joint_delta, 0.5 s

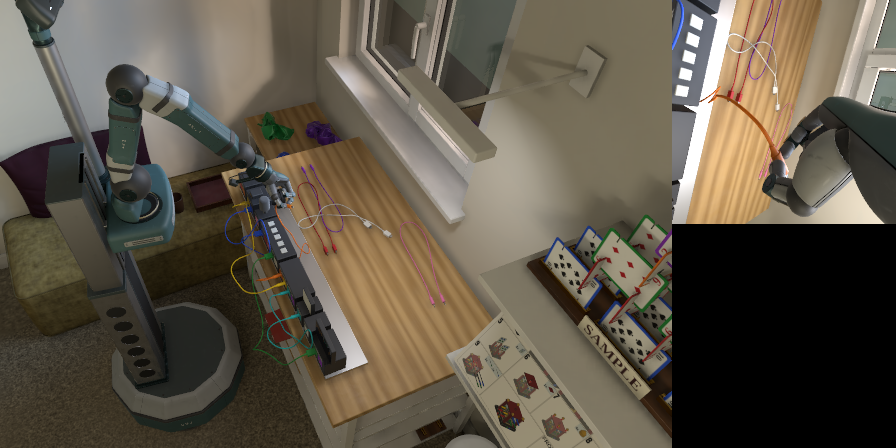R joints 10 6 134 1 -75, 508 -111 1133, 28 -64 -72, 68 66 -33, 2, tips 20 33 108, 19 54 109, 6 45 63. Torso joints 758. Base. Camera 282 -1234 2351, 21 63 -75, 96 -28 4

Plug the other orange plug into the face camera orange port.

R494400527746448498t500514491i504484488m500500500 B500500500
